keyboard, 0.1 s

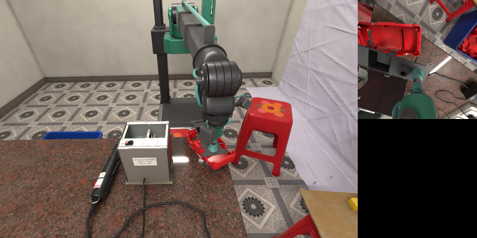R 80 350 340, 2 100 1, 72 -1 -69, 0. Camera 465, -1 60 80, 100 3 0

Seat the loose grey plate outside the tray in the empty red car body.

> d6 f1 w7 q5
